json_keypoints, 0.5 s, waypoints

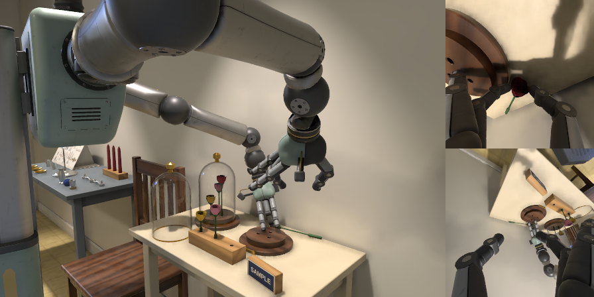R 429 -386 276, 40 40 -82, -71 71 0, 55, tips 0 -37 145, 23 101 131, 0 36 147, -23 101 131. L 655 -62 28, 6 -36 -93, 72 66 -21, 29, tips 0 24 145, 23 -92 138, 0 -23 146, -23 -92 138. Base. Camera -100 -867 465, 55 82 -15, 83 -56 -1
{"right": {"points": [381.0, -434.3, 375.1, 455.8, -412.7, 276.3, 402.4, -359.3, 276.4], "thumb": [0.0, -37.3, 145.1], "index": [23.0, 100.7, 131.0], "middle": [0.0, 35.9, 146.8], "ring": [-23.0, 100.7, 131.0]}, "left": {"points": [648.7, -19.0, 140.3, 673.2, -45.6, 23.3, 637.7, -78.2, 33.6], "thumb": [0.0, 24.4, 144.6], "index": [23.0, -92.1, 137.8], "middle": [0.0, -22.6, 145.9], "ring": [-23.0, -92.1, 137.8]}, "base": [0.0, 0.0, 0.000]}

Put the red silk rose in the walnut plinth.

{"right": {"points": [381.6, -434.4, 374.8, 456.3, -413.3, 275.8, 403.3, -359.7, 275.9], "thumb": [0.0, -38.0, 144.8], "index": [23.0, 102.5, 129.3], "middle": [0.0, 36.8, 146.6], "ring": [-23.0, 102.5, 129.3]}, "left": {"points": [646.5, -24.0, 155.1, 665.8, -55.6, 39.7, 641.1, -78.3, 46.9], "thumb": [0.0, 17.5, 142.9], "index": [23.0, -86.1, 141.8], "middle": [0.0, -12.5, 142.9], "ring": [-23.0, -86.2, 141.3]}, "base": [0.3, -0.2, 0.000]}
